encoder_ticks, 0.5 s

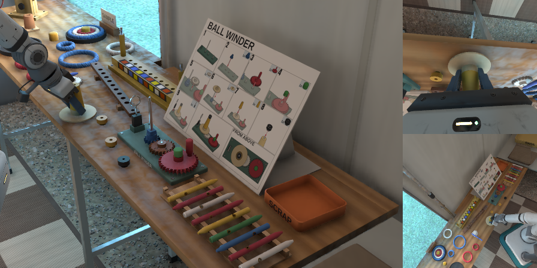R joints -38 -1 145 1 7 -1, 366 240 26, 38 30 -87, -62 79 0, 39. Torso joints 322. Base. Camera 536 -1147 745, 11 85 -51, 99 -13 0
1615,2034,3694,2055,2131,2042,39,322,0,0,2048

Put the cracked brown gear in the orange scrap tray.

1615,2041,3697,2055,2121,2042,58,322,0,0,2048
